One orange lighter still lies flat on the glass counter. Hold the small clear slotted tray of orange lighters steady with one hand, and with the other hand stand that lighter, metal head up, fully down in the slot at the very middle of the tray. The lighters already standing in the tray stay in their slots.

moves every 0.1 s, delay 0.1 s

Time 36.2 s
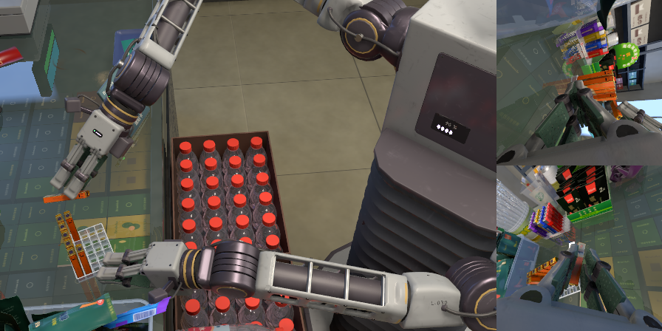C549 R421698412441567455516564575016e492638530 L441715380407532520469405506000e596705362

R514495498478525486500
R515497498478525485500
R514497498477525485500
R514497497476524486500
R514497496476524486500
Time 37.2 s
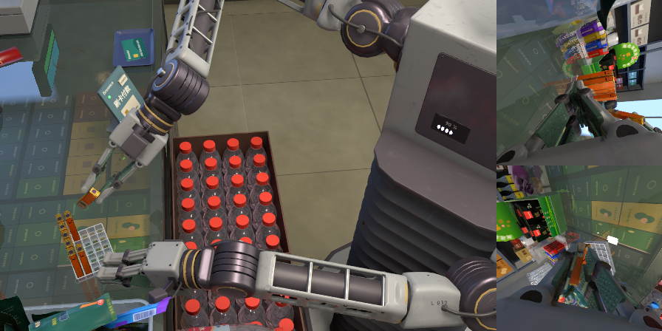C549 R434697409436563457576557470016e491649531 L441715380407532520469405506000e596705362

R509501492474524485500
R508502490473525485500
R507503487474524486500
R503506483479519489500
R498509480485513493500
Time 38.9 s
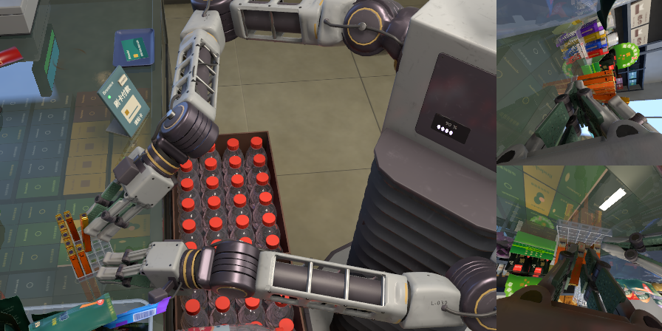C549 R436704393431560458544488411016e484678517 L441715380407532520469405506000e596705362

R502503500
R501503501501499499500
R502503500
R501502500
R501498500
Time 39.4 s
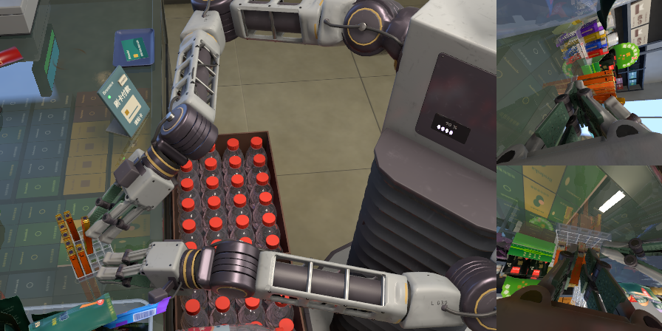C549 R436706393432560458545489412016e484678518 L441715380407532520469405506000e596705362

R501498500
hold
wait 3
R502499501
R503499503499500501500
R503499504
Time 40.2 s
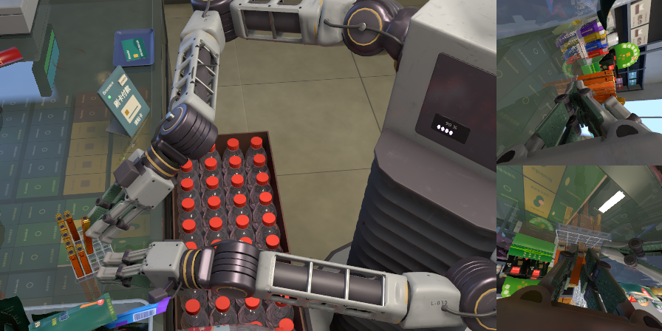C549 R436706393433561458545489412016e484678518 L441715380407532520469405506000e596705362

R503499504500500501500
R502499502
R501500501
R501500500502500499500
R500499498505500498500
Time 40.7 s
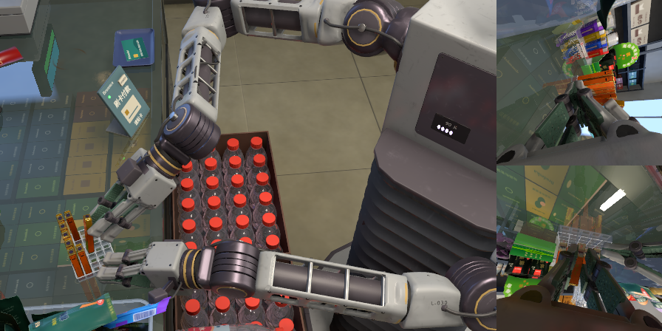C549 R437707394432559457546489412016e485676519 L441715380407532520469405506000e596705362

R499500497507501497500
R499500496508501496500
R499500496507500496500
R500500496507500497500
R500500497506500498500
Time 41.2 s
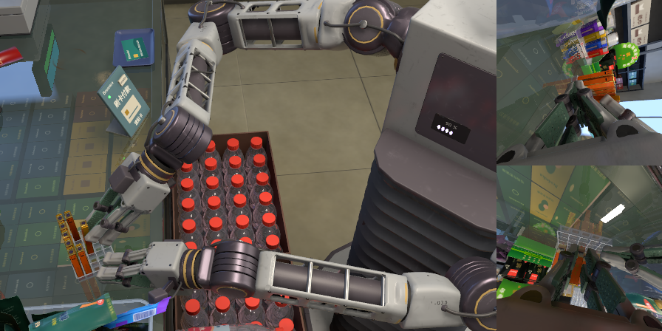C549 R436707393436569466545498411016e483682512 L441715380407532520469405506000e596705362

R501500498504500499500
R501500499502500499500
hold
R501500500
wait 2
R501500500500500500510
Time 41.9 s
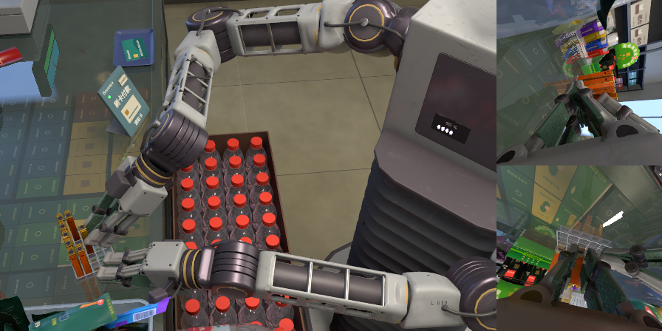C549 R436708392437571470545501411016e482685508 L441715380407532520469405506000e596705362

hold
hold
R502498500
hold
hold
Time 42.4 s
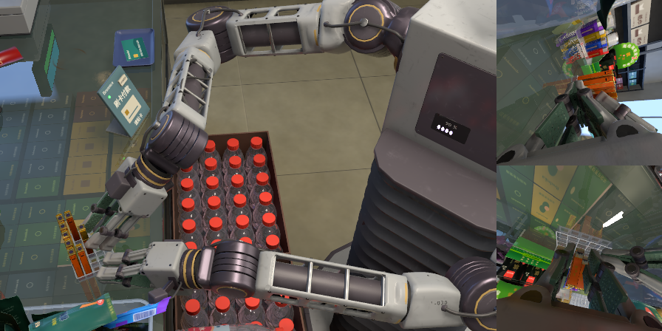C549 R436708392437571470545501411026e482685508 L441715380407532520469405506000e596705362

R502497501
R503495501
R506491503
R510486504
R514480508500500500509
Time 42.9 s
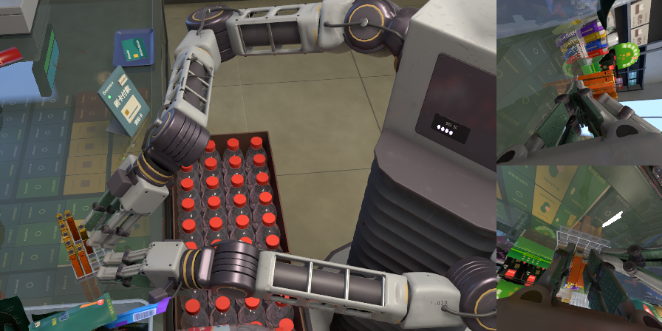C549 R437707392437571470545501411026e482685508 L441715380407532520469405506000e596705362

R516475512 L503499500
R516472517500500500514 L505495500
R516470522 L508489499
R516467526500500500504 L513483498500500500510
R516467528 L519481497500500500509
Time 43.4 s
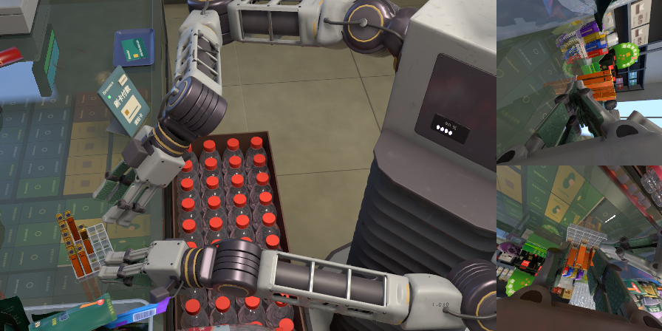C549 R444695400437571469545501411041e483676515 L442713379407532519468405506000e597706361

R514471525 L525479497500500500537
R510478518 L532477495
R506487511 L535477494500501500535
R503494505 L535479493
L529482494
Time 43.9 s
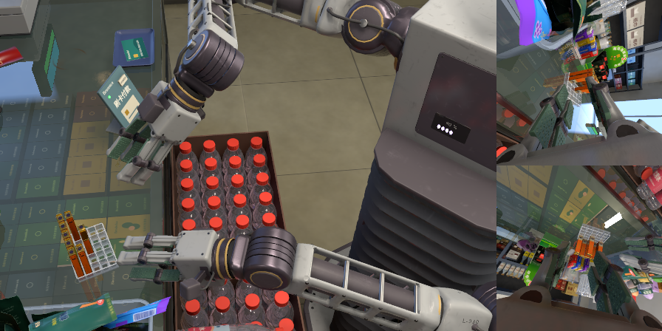C549 R450683410437571469545501411045e487659527 L454704377407533519468405506034e607711352

L522486497
L513491499
L506495500
hold
L502498500
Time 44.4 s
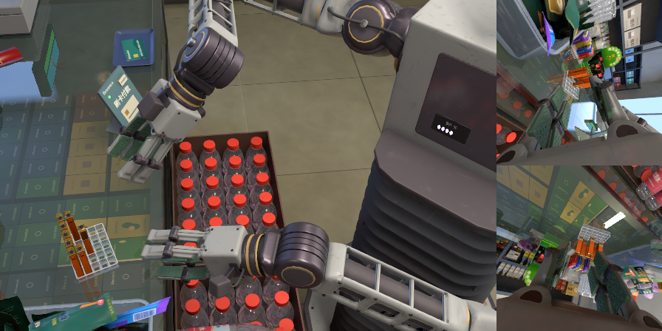C549 R450682411437571469545501411045e488658527 L466697375408533520468405506045e613712347

hold
hold
hold
hold
hold
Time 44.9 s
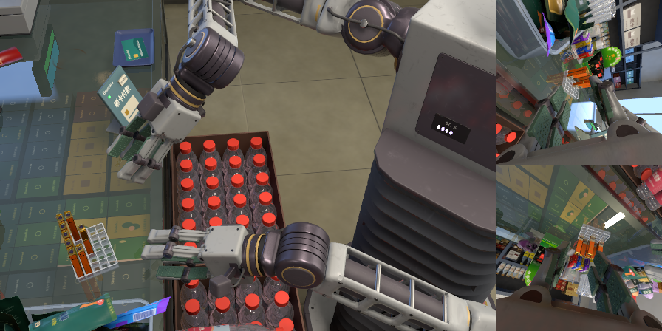C549 R450682411437572470545501411045e488658527 L466697374408533520468405506045e614712347

hold
hold
hold
hold
hold
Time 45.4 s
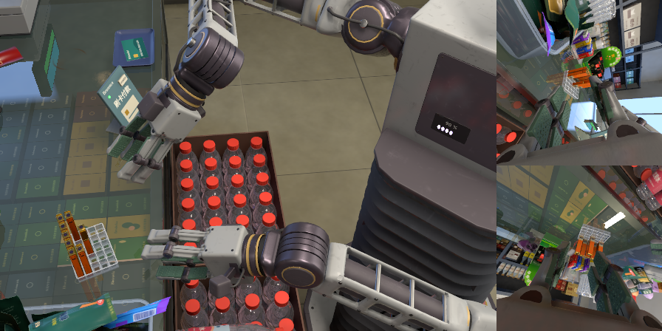C549 R450682411437572469545501411045e488658527 L466697374408533520468405507045e614712347

done
